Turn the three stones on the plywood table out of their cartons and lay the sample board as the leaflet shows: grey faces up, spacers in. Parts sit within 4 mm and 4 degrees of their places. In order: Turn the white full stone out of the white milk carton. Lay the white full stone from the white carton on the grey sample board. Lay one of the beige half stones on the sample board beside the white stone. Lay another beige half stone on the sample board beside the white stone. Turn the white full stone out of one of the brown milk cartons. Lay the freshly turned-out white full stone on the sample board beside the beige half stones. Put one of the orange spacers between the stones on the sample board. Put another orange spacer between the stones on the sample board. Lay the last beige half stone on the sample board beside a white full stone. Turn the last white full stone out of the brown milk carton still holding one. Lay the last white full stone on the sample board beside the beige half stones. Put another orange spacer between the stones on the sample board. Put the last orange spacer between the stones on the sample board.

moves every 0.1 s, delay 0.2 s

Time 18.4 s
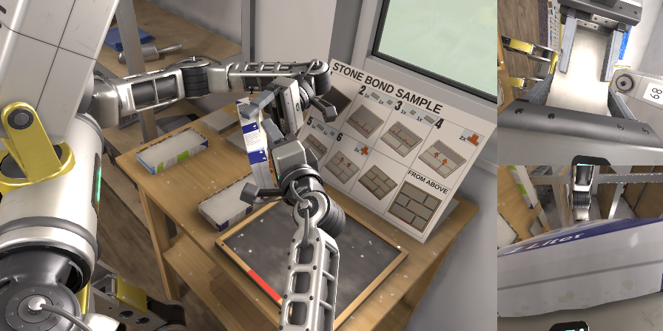C542 R512612395471502596488401499052e509632276 L503613394434509426488401498093e471616454

R497507500496499532500 L501498500495499532500e494515502
R496507500496499532500 L501499500495500532500
R495507500496499532500e497503495 L501499500496500532500
R495506500496500532500 L501499500496500532500
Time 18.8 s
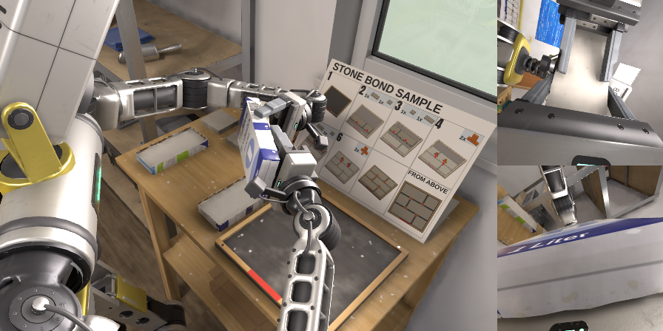C542 R512615395471495595529404504052e507635275 L504612394437477426529404505093e469622454

R494505500496500532500 L501499500495500531500
R493504499496499532500 L501499500495500531500
R493504499496499532500 L502499500496500532500
R493503499496500531500 L501500500496500531500
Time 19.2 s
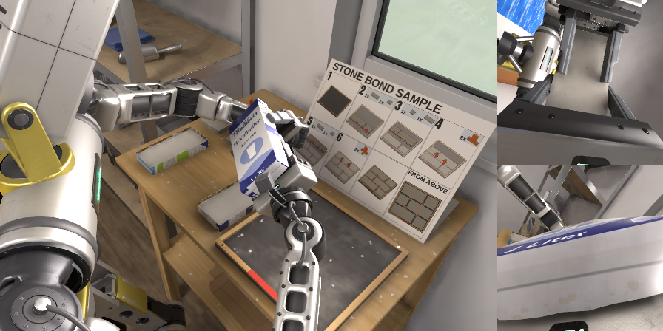C542 R510618394475489596570429510052e506636273 L504612394456446429570429511093e463629457

R493502499496500529500 L501500500496500529500
R493501499497500527500 L501500500496500527500e478500513
R493500500497500525500 L500501500497500524500
R494499500498500521500 L500501500497500520500
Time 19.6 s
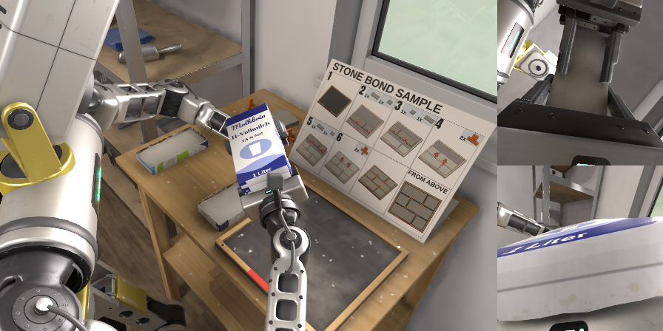C542 R507620394481485597594469514052e504637270 L504612394486427433594469514093e452633463

R496499500499500516500 L500500500498500516500
R498500500499500510500 L500499500499500509500
R499502500500500505500 L500497500499500504500
R499503500 L500494500
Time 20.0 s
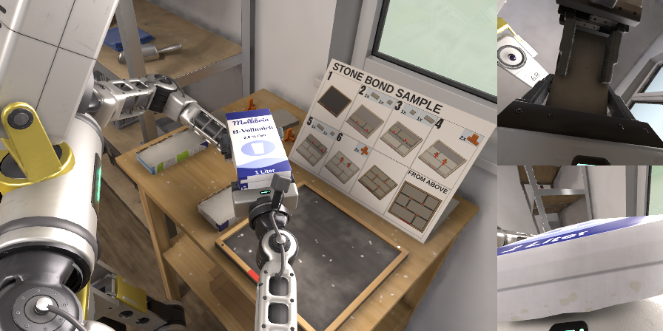C542 R505620394486484598599498514052e504637269 L505612394508423436599498515093e444632467

R500504500 L499493501
R500503500 L498493506
R500503500 L498493513
R500503500 L497494523
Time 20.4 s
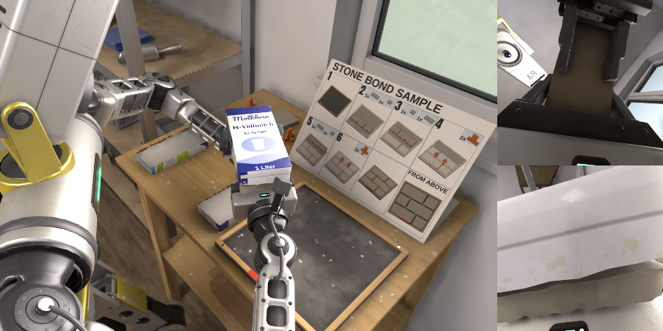C542 R505622394486484598599500514052e502639269 L504609395510423437599500515093e442631469

R500503500 L495494533
R500502500 L494492542
R500502500 L494492544
L496495529
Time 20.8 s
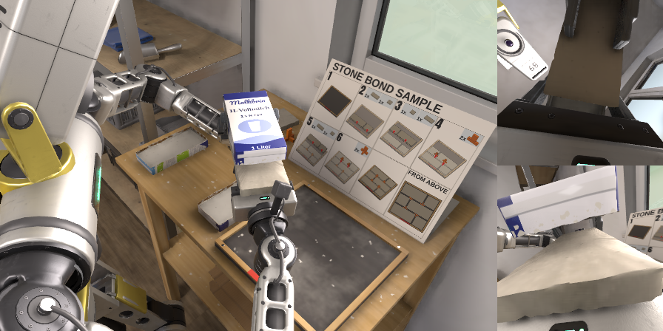C542 R505624394486483598599500514052e502640269 L502606409510423437599500515093e435626473

hold
hold
hold
L498492512
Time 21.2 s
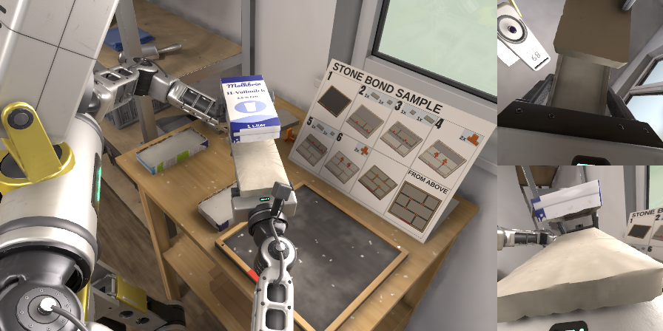C542 R505624394486483598599500514052e502641269 L501605417509423437599500515093e431624474

L494485525501500498500e490486506
L485487528501496489500e490487505
L476494523500492478500
L468509505500488468500
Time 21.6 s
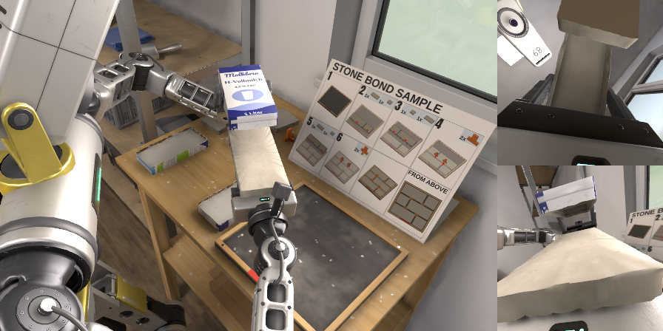C542 R505624394486483598599500514052e502640269 L498600425505423436598493517093e428620476

L463522488500485460500
L462529481500485456500
L463531482501486456500
L467532486501487455500
